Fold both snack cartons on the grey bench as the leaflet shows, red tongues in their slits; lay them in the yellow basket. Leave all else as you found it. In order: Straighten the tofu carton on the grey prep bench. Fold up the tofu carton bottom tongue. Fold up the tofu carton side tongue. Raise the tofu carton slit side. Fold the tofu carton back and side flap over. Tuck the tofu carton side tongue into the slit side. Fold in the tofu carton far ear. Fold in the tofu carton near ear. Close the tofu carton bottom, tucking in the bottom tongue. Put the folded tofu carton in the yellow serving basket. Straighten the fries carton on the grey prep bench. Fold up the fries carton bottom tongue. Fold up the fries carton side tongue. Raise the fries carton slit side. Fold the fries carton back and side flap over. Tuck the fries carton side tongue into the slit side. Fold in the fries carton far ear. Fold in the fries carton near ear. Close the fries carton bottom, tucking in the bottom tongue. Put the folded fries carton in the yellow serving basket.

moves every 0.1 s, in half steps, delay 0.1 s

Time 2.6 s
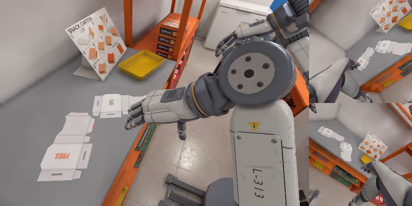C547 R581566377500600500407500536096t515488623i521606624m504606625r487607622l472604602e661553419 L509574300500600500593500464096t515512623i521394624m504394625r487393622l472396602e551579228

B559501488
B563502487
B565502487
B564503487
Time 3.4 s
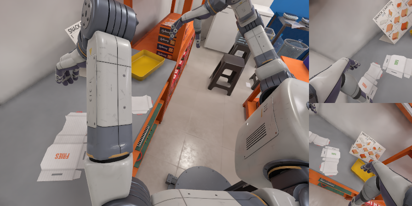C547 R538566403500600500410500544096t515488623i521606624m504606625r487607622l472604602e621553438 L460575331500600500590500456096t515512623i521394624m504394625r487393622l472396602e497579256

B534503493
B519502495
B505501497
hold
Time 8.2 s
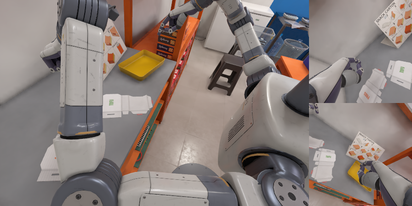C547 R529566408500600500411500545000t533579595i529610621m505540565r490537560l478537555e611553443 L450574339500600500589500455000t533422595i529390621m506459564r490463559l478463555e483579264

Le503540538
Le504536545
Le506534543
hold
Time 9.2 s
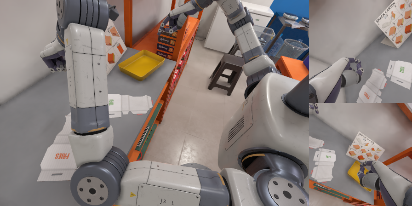C547 R529566408500600500411500545000t533578594i529610621m505540564r490537559l478537554e611553443 L450574339500600500589500455000t533422595i528390621m506459564r490463559l478463555e484588275

R491518475478498499500
R488524463471498499500
R488528451461498498500e499516506
R488530439451500498500e499518506
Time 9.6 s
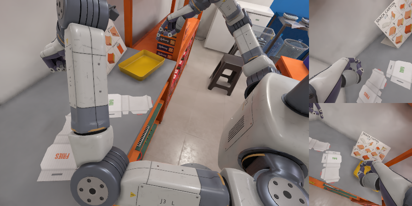C547 R527569403500599486410506544000t533578594i529610621m505540564r490537559l478537554e610556444 L450574339500600500589500455000t533422595i528390621m506459564r490463559l478463555e484588275

R487528430440502495500e498526508
R489522422432504493500e495532508
R490514417423508490500e498536508
R491502414414514483500e498540508
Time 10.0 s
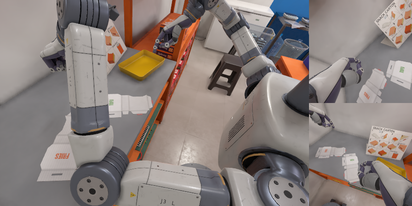C547 R525574387503586449411526538000t533578594i529610621m505540564r490537559l478537554e609560445 L450574339500600500589500455000t533422595i528390621m506459564r490463559l478463555e484588274

R489486419404520475500e498544508
R484470430397524468500e500542507
R476454447391530462500
R469440465387536455500
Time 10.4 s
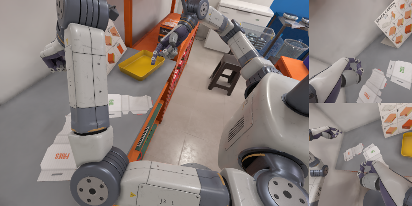C547 R522570368503535406422560520000t533578594i529610621m505540564r490537559l478537554e609569447 L450574339500600500589500455000t533422595i528390621m506459564r490463559l478463555e484588275

R464430487384538448500
R459422507384536443500
R457420525381534438500
R457428541380532434500
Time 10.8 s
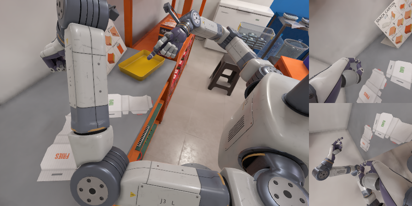C547 R514553364476460412449583476000t533578594i529610621m505540564r490537559l478537554e609577448 L450574339500600500589500455000t533422595i528390621m506459564r490463559l478463555e484588274

R459446554384528431500
R459466566383524430500
R462492571381522428500
R465518572381520428500
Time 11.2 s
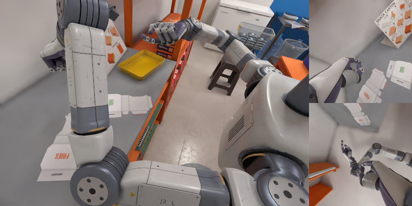C547 R503540377433431472475556421000t533578594i529610621m505540564r490537559l478537554e611581448 L450574339500600500589500455000t533422595i528390621m506459564r490463559l478463555e484588274

R472542568383518430500
R480566562386520432500e504524500
R491582553389520433500e506516498
R501592542393524435500e507510500
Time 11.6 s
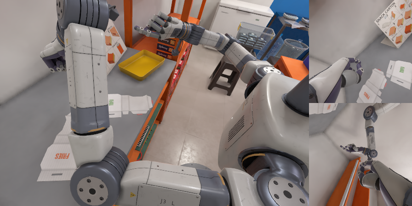C547 R496549393407475527475490404000t533578594i529610621m505540564r490537559l478537554e613585448 L450574339500600500589500455000t533422595i528390621m506459564r490463559l478463555e484588275

R512598530402526439500
R523602521410526443500
R530600514417528446500
R538594507425530448500
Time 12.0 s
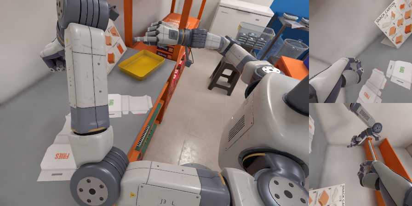C547 R499572401417541537445447436000t533578594i529610621m505540564r490537559l478537554e614587448 L450574339500600500589500455000t533422595i528390621m506459564r490463559l478463555e484588274

R542586499436530451500
R546578495445530454500
R547568492453528459500
R545556493462526465500
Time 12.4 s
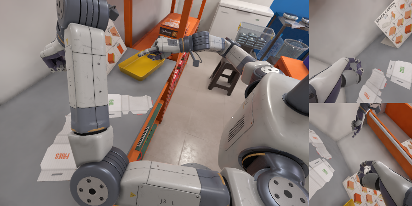C547 R508592401445581521417450478000t533578594i529610621m505540564r490537559l478537554e616589448 L450574339500600500589500455000t533422595i528390621m506459564r490463559l478463555e484588274

R541548493469524470500e500508500
R536540494474520474500e500512500
R527530495480514479500
R519518497489510486500
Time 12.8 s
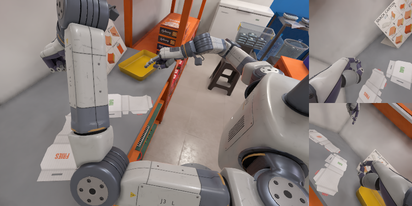C547 R518604398467594507406467503000t533578594i529610621m505540564r490537559l478537554e616591448 L450574339500600500589500455000t533422595i528390621m506459564r490463559l478463555e484588275

R512510500495506492500
R506504498
hold
hold
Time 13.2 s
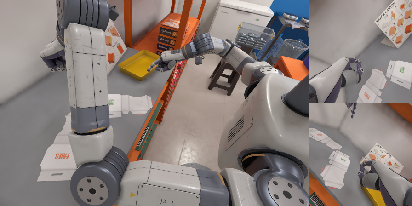C547 R521606398474597503404474510000t533578594i529610621m505540564r490537559l478537554e617591448 L450574339500600500589500455000t533422595i528390621m506459564r490463559l478463555e484588275

hold
R497516499 L501516502501502502500e500510488
R499534498 L500536504502504503500e499520472
R498560497 L501564509503508505500e499528449
R497578495500502500500 L503584512504510507500e500530429
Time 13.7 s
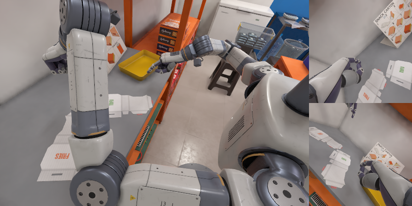C547 R521610398474597503404474510000t533578594i529610621m505540564r490537559l478537554e617592448 L450578339499600501589501453000t533422595i528390621m506459564r490463559l478463555e483590272

R496592493 L504598514507512507500e506546437
R496596493 L504600514507514507500e512562452
R496598493 L505604516507514507500e517570463
R496590493 L504602514507512507500e522572467
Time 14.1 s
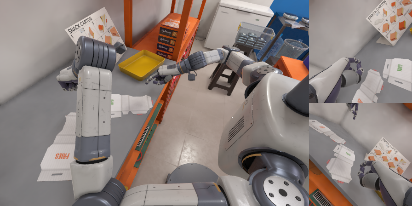C547 R520628396475597503404474511000t533578594i529610621m505540564r490537559l478537554e619599446 L451597342494600505584508446000t533422595i528390621m506459564r490463559l478463555e485599260

R496572493 L504602514507512507500e526576474
R497548495 L504600514507512507500
R498524497 L504600514507512507500
R499508498 L504600514505514508500
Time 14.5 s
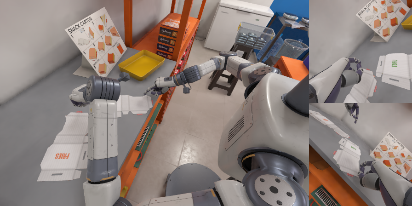C547 R520643395474597503404474511000t533578594i529610621m505540564r490537559l478537554e620606445 L451618345489599510578515439000t533422595i528390621m506459564r490463559l478463555e490614254

L503598517506514510500
L505594523508514509500
L506572525507512507500
L506546525504508507500
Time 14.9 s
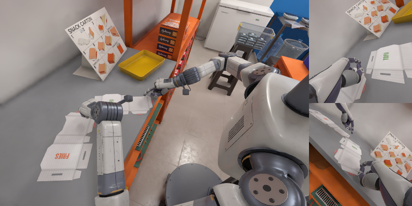C547 R519644395474597503404474511000t533578594i529610621m505540564r490537559l478537554e620607444 L452638349484597516571522433000t533422595i528390621m506459564r490463559l478463554e496625249

L505522516502506503500
L500506504501502502500
hold
hold
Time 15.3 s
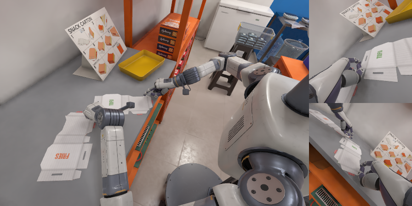C547 R519644395474597503404474511000t533578594i529610621m505540564r490537559l478537554e620607444 L453645353482597519567526430000t533422595i528390621m506459564r490463559l478463554e498628250

L500500500
Le506510506
Le523534521
L501500502e537554536
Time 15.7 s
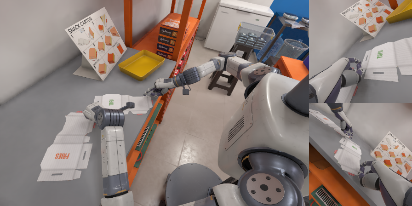C547 R519644395474597503404474511000t533578594i529610621m505540564r490537559l478537554e620607444 L453644353482597519567526430000t533422595i528390621m506459564r490463559l478463554e498629250

Le545560545
Le547558548
Le549554555
Le551548558
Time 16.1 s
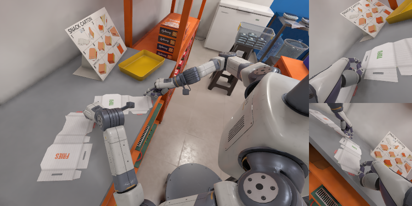C547 R519644395474597503404474511000t533578594i529610621m505540564r490537559l478537554e620607444 L453644353482597519567526430000t533422595i528390621m506459564r490463559l478463554e507640258

Le552542564
Le553536569
L500500500e553530569
Le534516547
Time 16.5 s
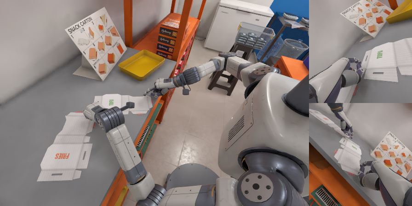C547 R519644395474597503404474511000t533578594i529610621m505540564r490537559l478537554e620607444 L453644353482597519567526430000t533422595i528390621m506459564r490463559l478463554e518650271

hold
L499500498
hold
hold
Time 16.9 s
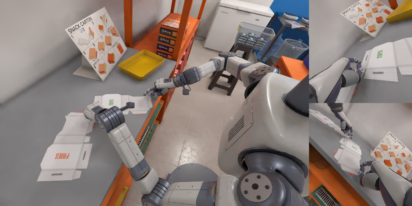C547 R519644395474597503404474511000t533578594i529610621m505540564r490537559l478537554e620607444 L453645353482597519567526430000t533422595i528390621m506459564r490463559l478463554e522652277

R500502500 L501502502
R500514500 L500514500e498500485
R500526500 L500526500e492500469
R501528502 L500528500e491500468
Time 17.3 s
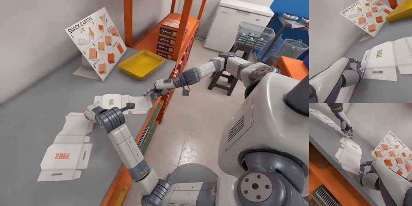C547 R519646395474597503404474511000t533578594i529610621m505540564r490537559l478537554e620607444 L453646353482597518567526430000t533422595i528390621m506459564r490463559l478463554e522652276

R502522499 L500520500e494500475
R500514500 L500514500i500501500e494498480
R500512500 L502514499e493498481
R499510506499502498500 L504512495
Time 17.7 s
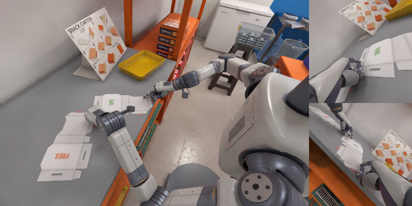C547 R520649395473596503404473511000t533578594i528612621m505540564r490537559l478537554e621609444 L453649353481596519567527431000t533422595i528388620m506459564r490463559l478463554e520651270

R499510510 L510510489i501503502
R497508518501506497500i500497501 L522510479i501504502
R494506525501510497500i499496502 L533508470
R488506526500512496500i499495502 L540508463i500509504
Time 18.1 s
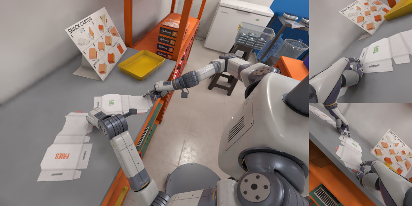C547 R519649397473596504405472513000t533578594i530613620m505540564r490537559l478537554e622609444 L456650350481596520567527431000t533422595i529383619m506459564r490463559l478463554e521653267

R480506529500514496500i499495502 L545508460i500509504
R472506527500516496500i498495502 L548508456498506497500i500510504
R467508523500518496500i498495502 L546508452498514497500i500512504
R460508516500518496500 L543508452496520498500i500513504
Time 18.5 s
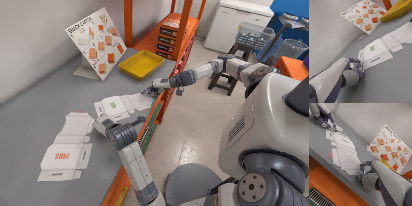C547 R515649402473596506406473523000t533578594i529611621m505540564r490537559l478537554e620610443 L465650341481596521565528429000t533422595i529385619m506459564r490463559l478463554e527656258

R453508511501518497500 L542508450496524498500
R446510504501518497500 L544508449495526496500i500512504
R443510496500516496500 L543510452495526496500
R447510486500514496500 L538510455496524498500i500512504
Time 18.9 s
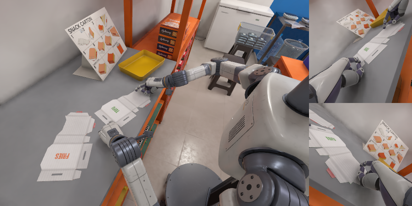C547 R506649404474596509410472534000t533578594i529610621m505540564r490537559l478537554e610614441 L474650331485596523553528420000t533422595i529388620m506459564r490463559l478463554e530656245

R453510482500510496500 L534510460496520498500
R467510481 L523510469495514496500i500513504
R477508486i500496501 L515508479495510496500i499514505
R489498493e479492497 L507498489
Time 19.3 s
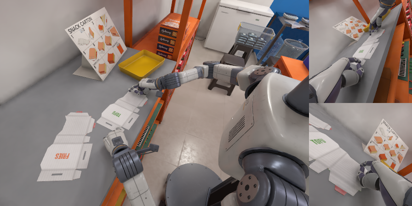C547 R497649400474596510412472539000t533578594i528610621m505540564r490537559l478537554e599619437 L480650324487596525543528414000t533422595i530388620m506459564r490463559l478463554e533653234

R496486498 L503488493i498514505
R498478501i501496501 L501480497i498513504
R498470501i501500500 L499476498i498510502
R500454500i501503499 L500482500i499506501
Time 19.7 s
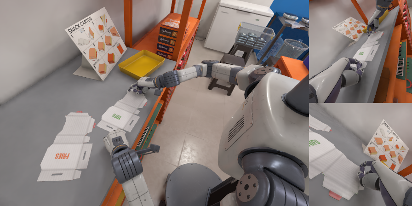C547 R496646400476596510412474539000t533578594i528606622m505540564r490537559l478537554e596617437 L481646323489597524542526413000t533422595i528401625m506459564r490463559l478463554e532652232

R500444500i500504499 Li501493498
R499460498 Li501489497
Li501489497
R500500500 Li500493498
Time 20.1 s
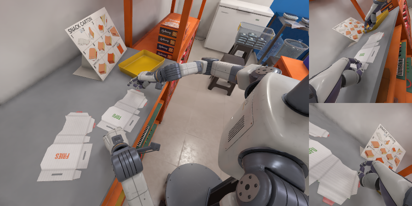C547 R497637400476597510411474539000t533578594i529610621m505540564r490537559l478537554e594614438 L481645323489597523542526413000t533422595i528395623m506459564r490463559l478463554e530651233

hold
Li500498499
Rt500499502i499500500
R500500500t499485516i496499501m500500502r500501500
Rt494460529i491498502m501501505r500501501l500500501
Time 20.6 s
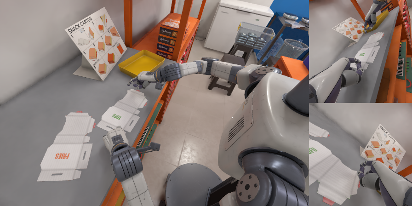C547 R497637400476597510411474539000t533577595i528610621m505540564r490537559l478537554e594614438 L481645323489597523542526413000t533422595i529390621m506459564r490463559l478463554e530651233

Rt489432529i490496503m501501506r500501503l501501503
Rt486427514i492496502m501502507r500502506
Rt488449501i495497501l501501504
Rt492472495m500502504
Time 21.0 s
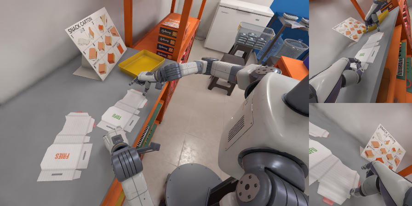C547 R497637400476597510411474539054t521505627i517606624m506542572r490539563l479538557e594614438 L481645323489597523542526413000t533422595i529390621m506459564r490463559l478463554e530651233

Rt496489497
Rr500500501
hold
Le510512515
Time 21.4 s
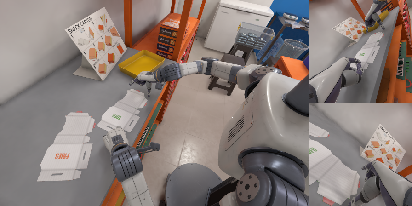C547 R497637400476597510411474539072t515488623i516606624m506543574r490540566l479539559e594614438 L481645323489597523542526413000t533422595i529390621m506459564r490463559l478463554e530651233

Le521526537
Le527534554
Le528532560
Le529528562
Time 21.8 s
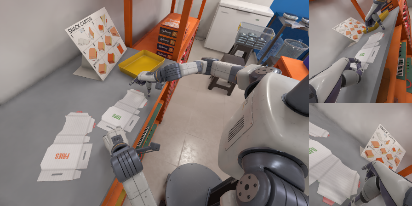C547 R497637400476597510411474539072t515487623i515606624m506543574r490540566l479539559e594614438 L481645323489597523542526413000t533422595i529390621m506459564r490463559l478463554e533655239

Le522518546
hold
hold
R501498497t500511502i500495502 L503494517498506501500
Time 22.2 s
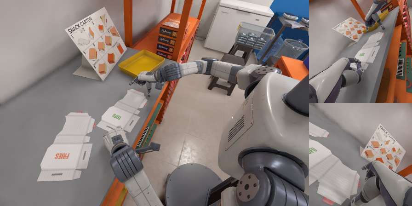C547 R497637400476597510411474539072t515487623i515606624m506543574r490540566l479539559e594614438 L481645323489597523542526413000t533422595i529390621m506459564r490463559l478463554e538659248

R501496494t500516501i500489502 L508486535498512501500
R502492492499500498500t500515499i500489501 L510486550496522500500
R504490488t500510494i500488496 L513490558493530500500
R505488482500500496500t500510488i499490491 L514494560492534498500
